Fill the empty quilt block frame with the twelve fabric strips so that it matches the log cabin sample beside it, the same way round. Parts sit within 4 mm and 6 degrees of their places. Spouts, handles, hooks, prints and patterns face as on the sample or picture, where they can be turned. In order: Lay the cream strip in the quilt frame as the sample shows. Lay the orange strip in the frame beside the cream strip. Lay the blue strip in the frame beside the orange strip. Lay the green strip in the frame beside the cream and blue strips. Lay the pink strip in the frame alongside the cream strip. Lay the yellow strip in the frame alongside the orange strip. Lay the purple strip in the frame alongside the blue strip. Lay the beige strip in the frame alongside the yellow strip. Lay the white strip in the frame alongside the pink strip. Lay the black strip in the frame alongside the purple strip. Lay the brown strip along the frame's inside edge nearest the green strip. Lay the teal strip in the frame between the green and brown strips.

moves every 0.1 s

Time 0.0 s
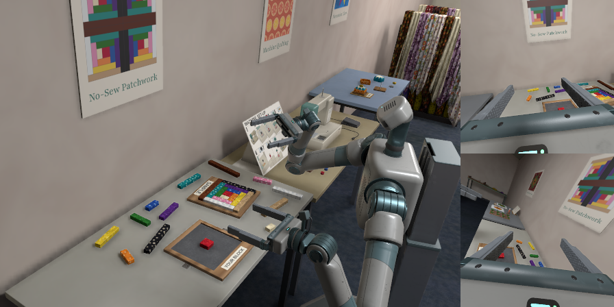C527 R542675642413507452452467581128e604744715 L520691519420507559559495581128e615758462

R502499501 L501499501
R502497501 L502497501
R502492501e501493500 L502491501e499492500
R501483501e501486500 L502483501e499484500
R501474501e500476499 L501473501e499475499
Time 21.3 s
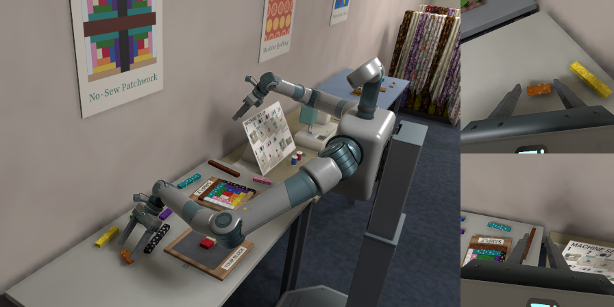C527 R524699742451582529550500586045e624675764 L418765560451579464440500580088e512706524

L501512500
L501507500500500500500
hold
hold
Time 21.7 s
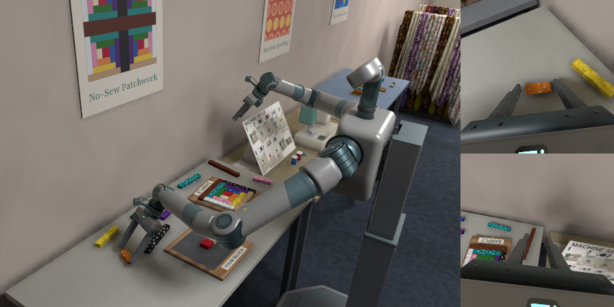C527 R524699742451582529550500586045e624675764 L418769560451580464440499580088e512708524

hold
L502499500500500500477
hold
hold
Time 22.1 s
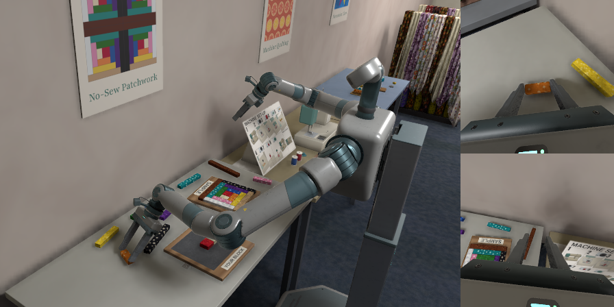C527 R524699742451582529550500586045e624675764 L418770560451580464440500580069e512708525

hold
hold
L501499500500500500495
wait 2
L501491500
L502482500500501500500
L510472503500504500500
L521467507500508500500
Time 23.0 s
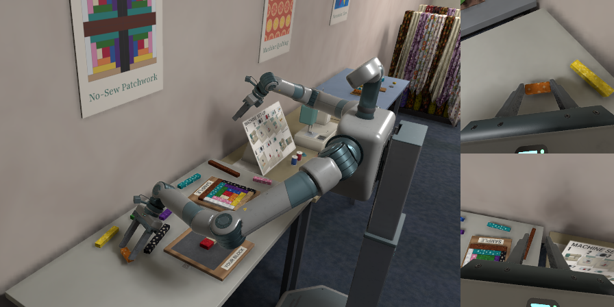C527 R524699742451582529550500586045e624675764 L419767560451580464440500580069e512706523

L532468513500514500500
L541473516500520500500
L546480519500524499500
L548485520500525499500
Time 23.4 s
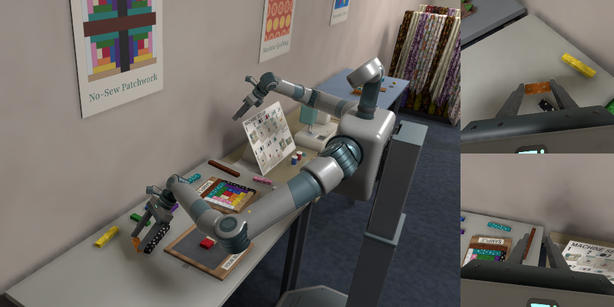C527 R524699742451582529550500586045e624675764 L430757565445579474456500590069e515702512

L548488520500526499500
L547490520500526500500
L548492520500527500500
L548493521501527499500
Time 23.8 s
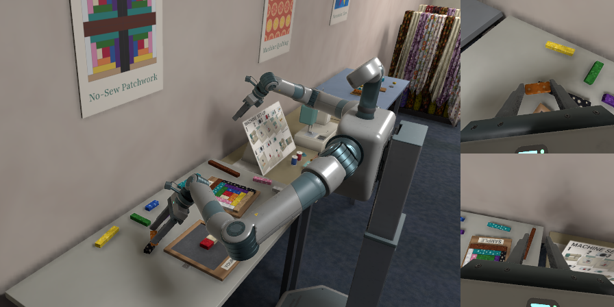C527 R524699742451582529550500586045e624675764 L444754571440579490483500599069e521698501

L548494521501527499500
L548495521501526499500
L549496521500526500500
L550497520500526500500
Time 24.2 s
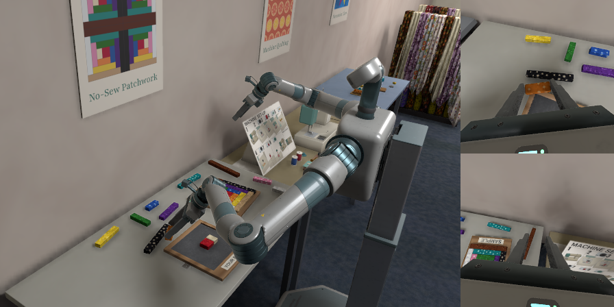C527 R524699742451582529550500586045e624675764 L458752578440579508512499599069e525693492

L551499520500527500500
L552500520500526499500
L551502521500525499500e508486485
L549505520500523499500
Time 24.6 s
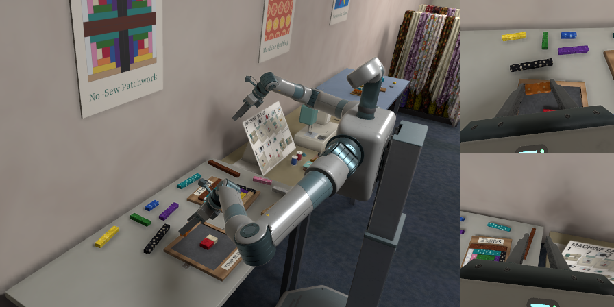C527 R524699742451582529550500586045e624675764 L474752585444579524539500592069e529689486

L544510517500518500500
L536514513501513500500
L524517508
L513518504
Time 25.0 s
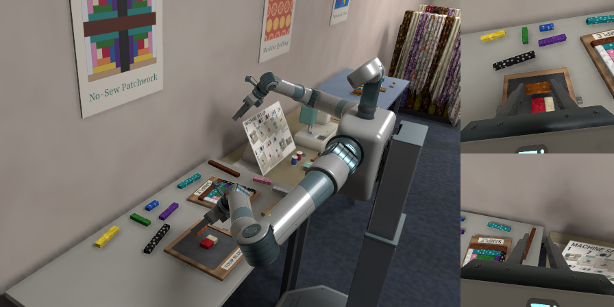C527 R524699742451582529550500586045e624675764 L486756590449579533554500584069e531688484

L506515502
L503511500
hold
hold
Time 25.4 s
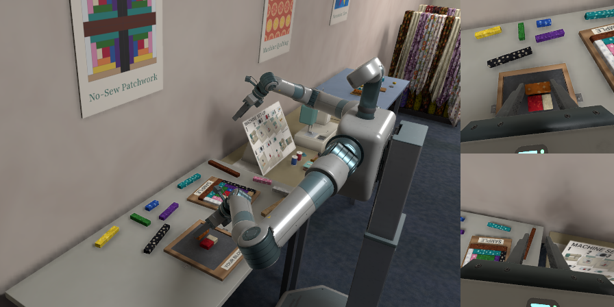C527 R524699742451582529550500586045e624675764 L487761590449579534555499584069e532691484

hold
hold
L500503500499500500500
L500507500
L501512500
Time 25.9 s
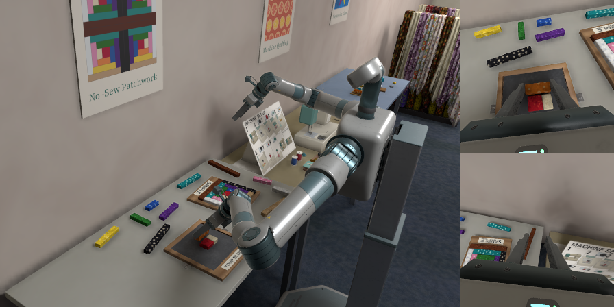C527 R524699742451582529550500586045e624675764 L487761590449579534555499584069e532691485

L501515500
L502514500
L502511499
L502507499
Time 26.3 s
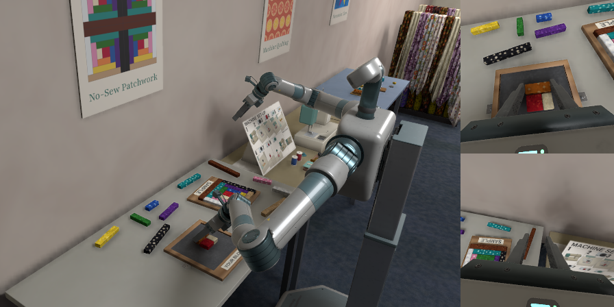C527 R524699742451582529550500586045e624675764 L487766590449580533555500584069e532694485

L502504499
hold
hold
hold
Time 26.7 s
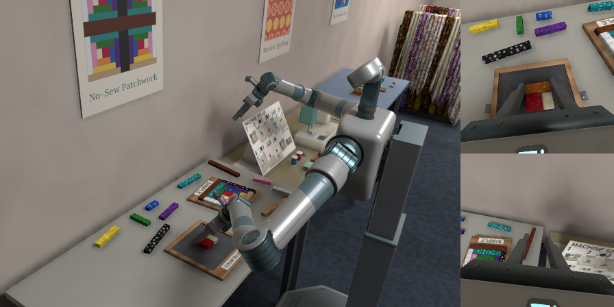C527 R524699742451582529550500586045e624675764 L487767590449580533555500584069e532694485

L501499500499500500510
L501499500499500500507
L501499500
hold
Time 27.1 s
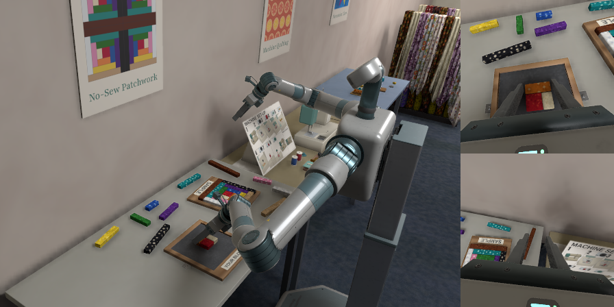C527 R524699742451582529550500586045e624675764 L487767590450580533555500584076e532694486

hold
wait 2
L501491500
L499482502
L491474510
